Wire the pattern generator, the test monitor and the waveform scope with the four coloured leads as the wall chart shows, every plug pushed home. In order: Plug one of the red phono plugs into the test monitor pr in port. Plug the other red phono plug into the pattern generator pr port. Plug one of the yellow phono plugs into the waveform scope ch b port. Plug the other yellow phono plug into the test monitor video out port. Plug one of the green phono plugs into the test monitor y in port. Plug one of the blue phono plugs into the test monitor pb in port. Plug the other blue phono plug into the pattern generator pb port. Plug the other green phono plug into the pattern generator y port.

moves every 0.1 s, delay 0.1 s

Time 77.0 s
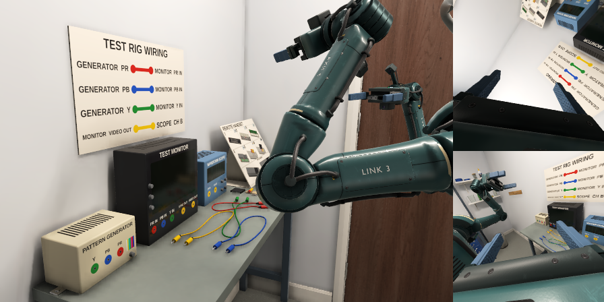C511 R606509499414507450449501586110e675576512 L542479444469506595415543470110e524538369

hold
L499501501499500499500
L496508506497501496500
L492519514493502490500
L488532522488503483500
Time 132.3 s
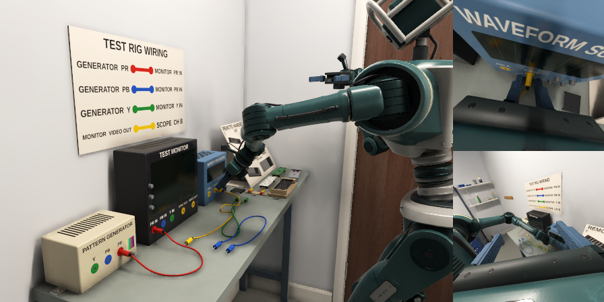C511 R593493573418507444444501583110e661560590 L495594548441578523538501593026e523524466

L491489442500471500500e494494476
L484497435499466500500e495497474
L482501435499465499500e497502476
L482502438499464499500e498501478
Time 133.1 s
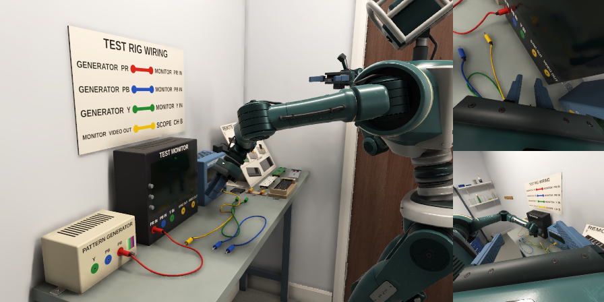C511 R593493573418507444444501583110e661560591 L486590501446579470452500588026e520523446

L484503440500466500500e501499479
L485502444500469500500e502499478
L488502451500474500500e502500481
L490501463500482500500
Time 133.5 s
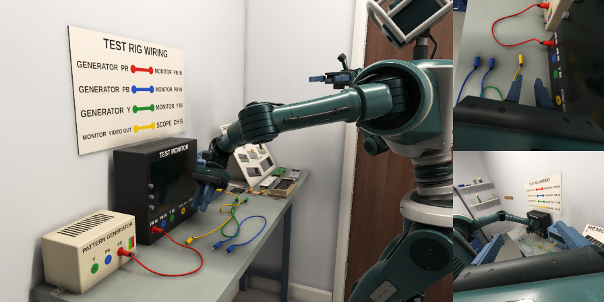C511 R593493573418507444444501583110e661560590 L479591476467579448416500554026e520523437

L493501474500488500500
L496501486500493500500
hold
hold
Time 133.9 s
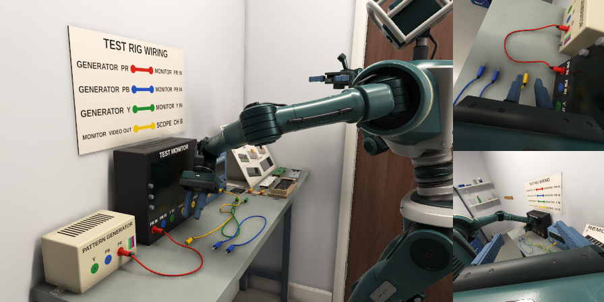C511 R593493573418507444444501583110e661560591 L476592464478579443407500536026e521523432

hold
L499508497499501500500
L498516493498501501500
L498524492497502501500
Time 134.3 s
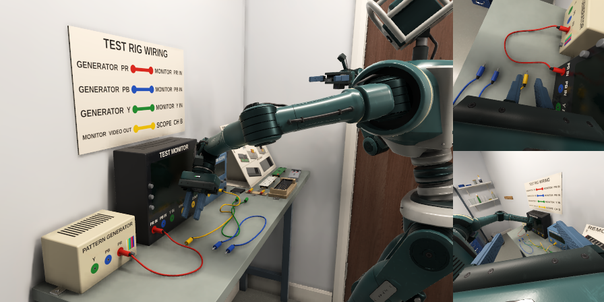C511 R593493573418507444444501583110e661560591 L476593463478579443407500536026e521524433

L499528493497502501500
L499525496
L500519499
L500512500
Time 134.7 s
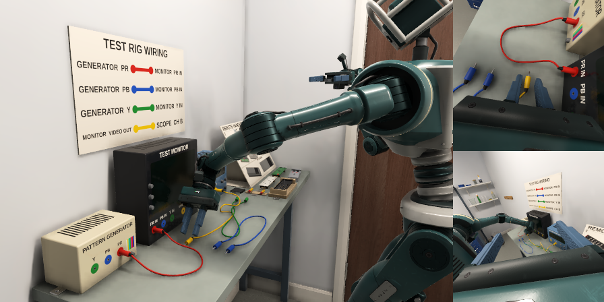C511 R593493573418507444444501583110e661560591 L475603460476576440407501538026e522529435

L500508500
L500504500
hold
L500500500
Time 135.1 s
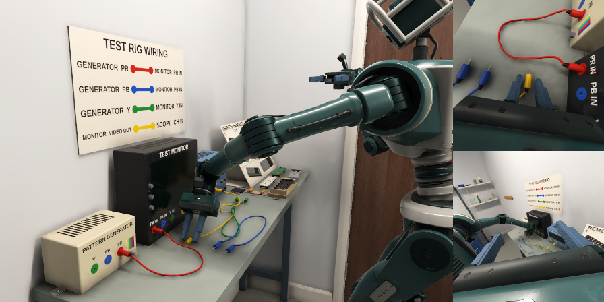C511 R593493573418507444444501583110e661560591 L475607460476576440407501538026e522530436

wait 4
L500500499
hold
hold
hold
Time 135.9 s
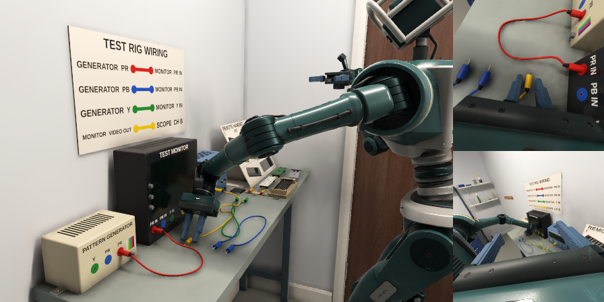C511 R593493573418507444444501583110e661560590 L475607460476576440407501538026e522530436

L500500500500500500474
hold
hold
hold
hold
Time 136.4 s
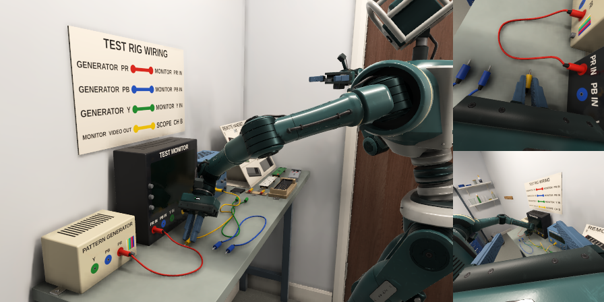C511 R593493573418507444444501583110e661560590 L475607460476576440407501538011e522530436

hold
L501500501
L501499502
L502497505
L503495508
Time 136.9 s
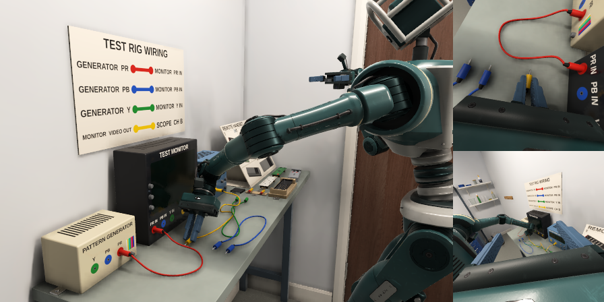C511 R593493573418507444444501583110e661560590 L475607461476576440407501538011e522530436

L503489508500501500500e498493502
L501480504500503500500e497487495
L500472503500509500500
L500470507500518500500
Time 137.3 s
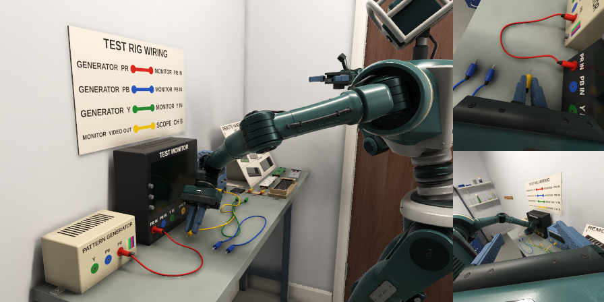C511 R593493573418507444444501583110e661560590 L476601463474576441409500541011e521528436

L501472514500525500500
L504478521500529500500
L507485527500530500500
L509492530500531500500e500492494
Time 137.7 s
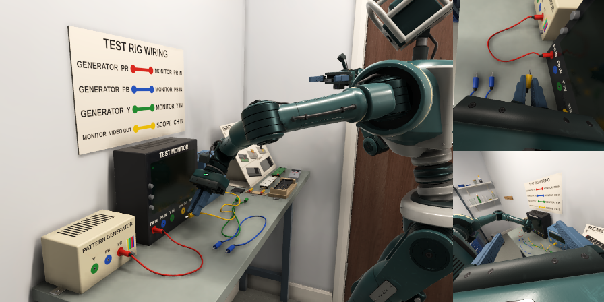C511 R593493573418507444444501583110e661560590 L477590470454576455430500572011e522521428

L510497532500531500500e500493495
L510500532500531500500e501497494
L511503532500531500500e501498495
L511504532500531500500
